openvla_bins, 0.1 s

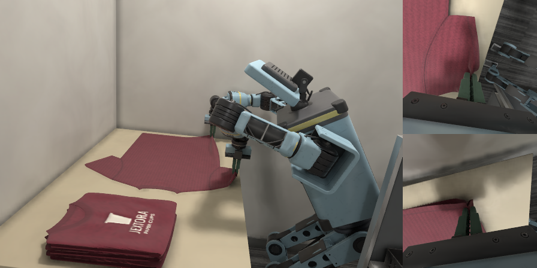R 67 7 1833, -9 94 32, 99 11 -4, 4. L 154 169 1360, -9 95 31, 99 11 -4, 3. Base. Camera 617, 9 -95 -31

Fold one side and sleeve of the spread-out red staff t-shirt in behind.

128 128 128 128 128 128 14 128 128 128 128 128 128 2 126 127 128
